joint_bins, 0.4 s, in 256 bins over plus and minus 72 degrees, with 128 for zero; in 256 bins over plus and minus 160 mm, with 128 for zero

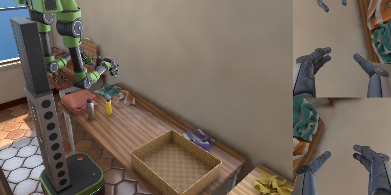R joints -25 1 99 6 -69 -20, 578 65 1091, 70 63 -33, 18 29 94, 56, tips 0 -37 146, 12 36 146, -12 35 147. L joints 23 -10 111 24 -79 -56, 542 257 1104, 82 -48 -30, -21 23 -95, 56, tips 0 37 145, 12 -35 147, -12 -36 146. Torso joints 842. Base. Camera -528 -1628 1920, 57 66 -48, 76 -65 1

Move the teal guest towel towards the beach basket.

127 129 127 126 127 122 114 128 128 128 128 128 128 128 128 128 127 128 128 126 129 122 114 128 128 128 128 128 128 128 128 128 128 128 128 128
